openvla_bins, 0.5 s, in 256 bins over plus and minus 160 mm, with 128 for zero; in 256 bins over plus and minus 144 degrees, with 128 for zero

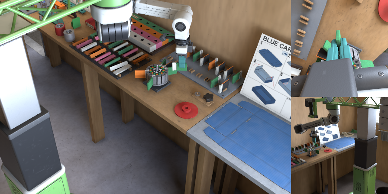R 169 -152 1755, 7 72 69, -16 69 -71, 7. Base. Camera 1161, -1 -76 -65

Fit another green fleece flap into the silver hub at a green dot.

101 140 127 129 137 135 0 128 128 128
